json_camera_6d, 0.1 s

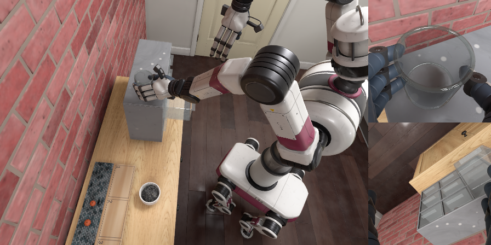R 163 -285 849, -10 54 84, -59 65 -49, 126, tips 0 -75 145, 23 74 147, 0 74 147, -23 74 147. L -156 -152 907, -79 -19 58, 53 -68 51, 64, tips 0 43 145, 23 -36 146, 0 -38 147, -23 -38 147. Camera 1040, 9 -54 -84
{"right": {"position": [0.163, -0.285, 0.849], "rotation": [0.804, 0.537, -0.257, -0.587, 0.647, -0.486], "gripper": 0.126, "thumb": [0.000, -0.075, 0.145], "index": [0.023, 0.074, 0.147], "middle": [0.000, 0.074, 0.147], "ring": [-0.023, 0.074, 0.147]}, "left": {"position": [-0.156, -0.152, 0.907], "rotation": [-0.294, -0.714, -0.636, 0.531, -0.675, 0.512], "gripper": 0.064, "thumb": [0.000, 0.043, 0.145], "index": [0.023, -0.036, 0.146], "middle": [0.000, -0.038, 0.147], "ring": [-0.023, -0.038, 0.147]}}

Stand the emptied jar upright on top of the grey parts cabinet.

{"right": {"position": [0.163, -0.285, 0.849], "rotation": [0.804, 0.537, -0.257, -0.588, 0.647, -0.486], "gripper": 0.126, "thumb": [0.000, -0.075, 0.145], "index": [0.023, 0.074, 0.147], "middle": [0.000, 0.074, 0.147], "ring": [-0.023, 0.074, 0.147]}, "left": {"position": [-0.156, -0.150, 0.913], "rotation": [-0.291, -0.715, -0.636, 0.533, -0.673, 0.513], "gripper": 0.049, "thumb": [0.000, 0.008, 0.135], "index": [0.023, -0.017, 0.142], "middle": [0.000, -0.016, 0.143], "ring": [-0.023, -0.016, 0.143]}}
